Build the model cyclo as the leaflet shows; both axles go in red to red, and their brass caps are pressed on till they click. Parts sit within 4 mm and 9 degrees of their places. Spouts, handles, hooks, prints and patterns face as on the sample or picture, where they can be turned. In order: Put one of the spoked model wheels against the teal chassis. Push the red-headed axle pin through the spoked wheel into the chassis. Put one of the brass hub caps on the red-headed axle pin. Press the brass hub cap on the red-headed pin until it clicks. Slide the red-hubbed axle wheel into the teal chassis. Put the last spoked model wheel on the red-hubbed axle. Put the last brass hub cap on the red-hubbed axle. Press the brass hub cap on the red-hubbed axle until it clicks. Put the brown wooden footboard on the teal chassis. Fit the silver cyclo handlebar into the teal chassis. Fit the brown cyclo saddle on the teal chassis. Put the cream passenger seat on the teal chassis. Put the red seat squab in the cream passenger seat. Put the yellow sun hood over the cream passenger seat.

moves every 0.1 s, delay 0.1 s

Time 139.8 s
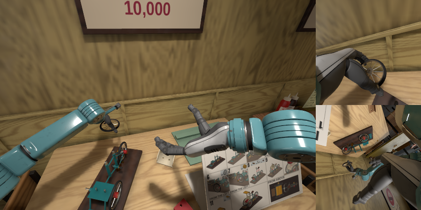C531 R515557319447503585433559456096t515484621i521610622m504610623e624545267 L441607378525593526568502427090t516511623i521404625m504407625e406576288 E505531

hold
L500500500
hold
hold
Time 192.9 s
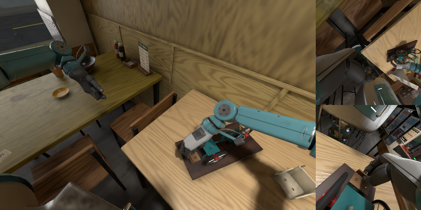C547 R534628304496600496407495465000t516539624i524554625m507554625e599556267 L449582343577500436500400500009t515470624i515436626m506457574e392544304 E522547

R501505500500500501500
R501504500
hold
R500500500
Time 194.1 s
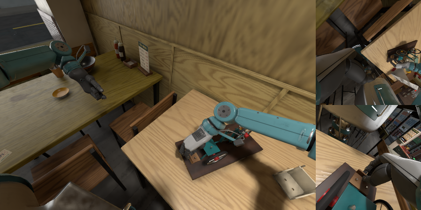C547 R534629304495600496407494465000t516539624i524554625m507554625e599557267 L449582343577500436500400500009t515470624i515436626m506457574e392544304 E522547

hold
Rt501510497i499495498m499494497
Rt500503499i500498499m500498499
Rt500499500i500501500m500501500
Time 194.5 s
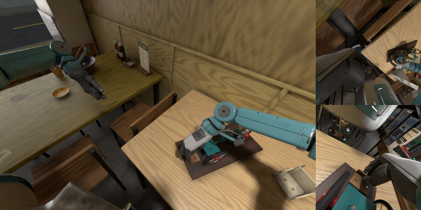C547 R534629304495600496407494465000t516539624i524554625m507554625e599557267 L449582343577500436500400500009t515470624i515436626m506457574e392544304 E522547

Rt500499500i500502500
Rt500499500i500502500m500502500
Rt500498500i500503500m500503500
Rt500497500m500503500
Ri500502500m500503500
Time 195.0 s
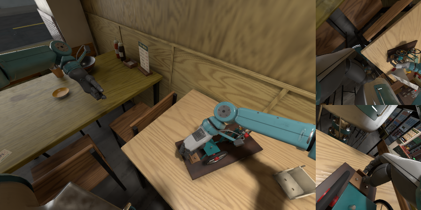C547 R534629304495600496407494465006t516537624i525558625m507557625e599557267 L449582343577500436500400500009t515470624i515436626m506457574e392544304 E522547

Ri500502500
Rt500499500
Rt500497500i499503500m499503500
Rt500496500i499503500m499503500
hold
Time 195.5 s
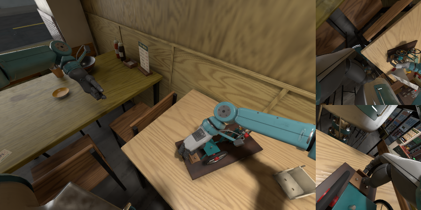C547 R534629304495600496407494465013t516533624i524561625m507561625e599557267 L449582343577500436500400500009t515470624i515436626m506457574e392544304 E522547

hold
R500499500
R500494498
R500488496
R499482493e508486498
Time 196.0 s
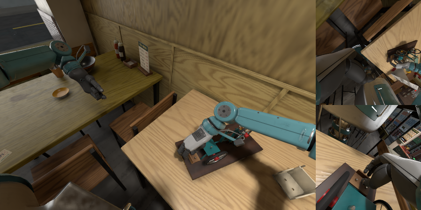C547 R534628304495600496407494465017t515531624i524562625m506562625e599557266 L449582343577500436500400500009t515470624i515436626m506457574e392544304 E522547

R498479492
R499479492
R499483493
R499490496
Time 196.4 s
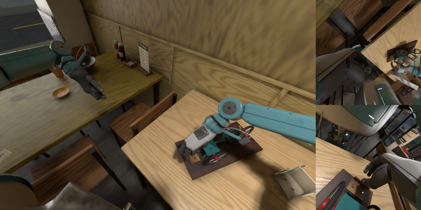C547 R533620301495600496407494465017t515531624i524563625m506562625e603551265 L449582343577500436500400500009t515470624i515436626m506457574e392544304 E522547

hold
hold
hold
Rt499499501i500502501
Rt499490502i499513503m499494496
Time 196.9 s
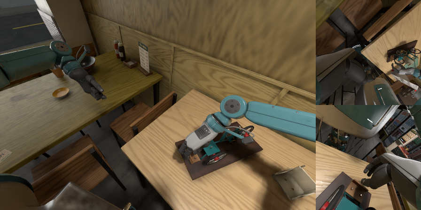C547 R533618300495600496407494465017t515531624i524563625m506562625e604550265 L449582343577500436500400500009t515470624i515436626m506457574e392544304 E522547

Rt499475502i498528502m499482477
Rt500464499i495534499m500482461
Rt501466497i496530496m501488460
Ri494518496m501498473
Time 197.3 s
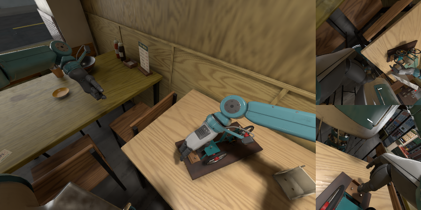C547 R533618300495600496407494465050t515503626i520593627m505543594e604550265 L449582343577500436500400500009t515470624i515436626m506457574e392544304 E522547

hold
Rm500501494
hold
R499498496t499505501i499495501
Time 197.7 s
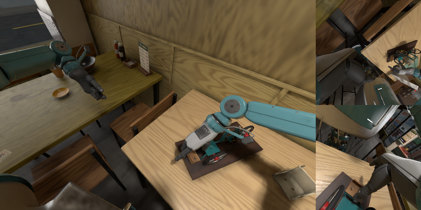C547 R533618300495600496407494465072t515488623i516606624m506544575e604550265 L449582343577500436500400500009t515470624i515436626m506457574e392544304 E522547

R496494490t500511502i500489502
R493489482t500513501i500489501
R489483472t500513500i500488500e510485494
R487480467t500510500i500488500e510481494
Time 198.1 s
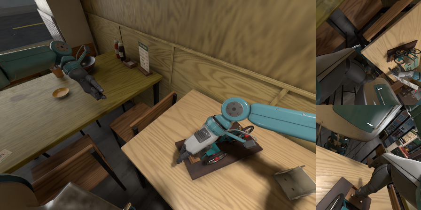C547 R531614294495600496407494465055t515499625i516594625m506544574e605549264 L449582343577500436500400500009t515470624i515436626m506457574e392544304 E522547

R486480465t500511500i500488500e509482494
R488483470t500513500i500487500
R492487479t500511500i500488500
R496493488t500510500i500488500
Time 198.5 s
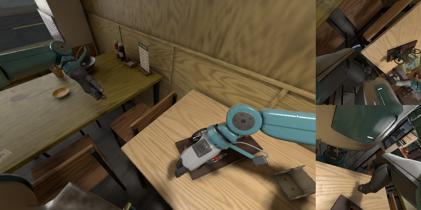C547 R526607281495600497407494465033t515513625i515579625m506544574e609541262 L449582343577500436500400500009t515470624i515436626m506457574e392544304 E522547

R498497495t500509500i500495500
Rt500508500i500495500
Rt500500499
Rt500504499i500490499m500500499
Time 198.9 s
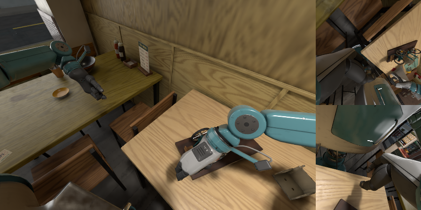C547 R525605279495600496407494465019t515523625i516571625m506544574e610540261 L449582343577500436500400500009t515470624i515436626m506457574e392544304 E522547

Rt500501500i500499500m500500501
Rt500507499i500495499m500500499 B499498501
Rt500501500i500503500m500500501 B495493504
Rt500503499i500496499m500500499 B490484509
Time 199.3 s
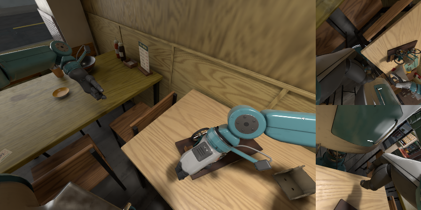C547 R525605279495600496407494465013t515527624i516566625m506544574e610540261 L449582343577500436500400500009t515470624i515436626m506457574e392544304 E522547

Rt500499501i500502501m500500501 B485476513
B481468518
B477461522
Ri499501500 B473455525
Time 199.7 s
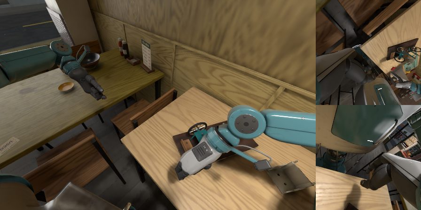C547 R525605279495600496407494465014t515526624i516567626m506544574e609540262 L449582343577499436500400500009t515470624i515436626m506457574e392544307 E522547

B470451527
B468447529
B466444531
B466442532
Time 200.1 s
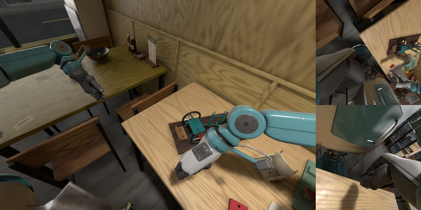C547 R525605279495600496407494465015t515526625i515568626m506544574e608540263 L449582343577500436500400500009t515470624i515436626m506457574e392544308 E522547

B466442533
B466443532
B467446530
B469449529
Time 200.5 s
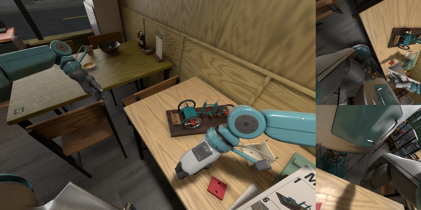C547 R525605279495600496407494465015t515526625i515568626m506544574e608540263 L449582343577500436500400500009t515470624i515436626m506457574e391544308 E522547

B472453527
B475458523
B479465519
B483472516
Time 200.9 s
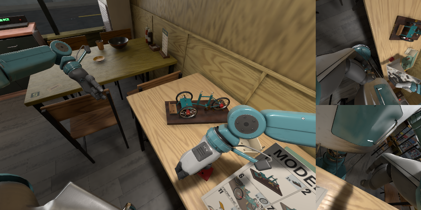C547 R525605279495600496407494465015t515526625i515568626m506544574e609540262 L449582343577500436500400500009t515470624i515436626m506457574e391544307 E522547

B487480512
B492488507
hold
hold
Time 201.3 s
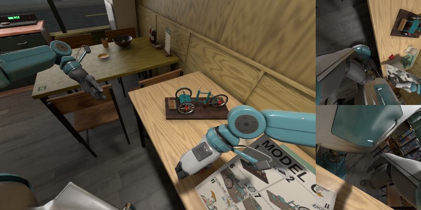C547 R525605279495600496407494465015t515526625i515568626m506544574e609540262 L449582343577500436500400500009t515470624i515436626m506457574e392544305 E522547

hold
hold
hold
hold
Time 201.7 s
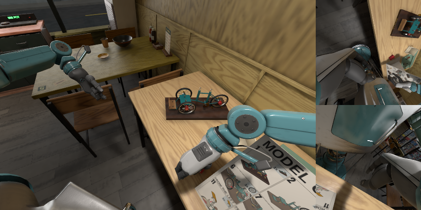C547 R525605279495600496407494465015t515526625i515568626m506544574e610540261 L449582343577500436500400500009t515470624i515436626m506457574e392544304 E522547

hold
E497499
E481497
E452493
E418488
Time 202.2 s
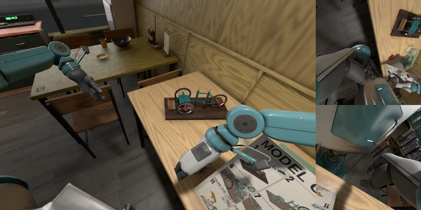C547 R524605279495600496407494463015t515526625i515568626m506544574e609540263 L447582342578500438500400500009t515470624i515436626m506457574e391544302 E521547

E388484
E369482
E363481
E370482
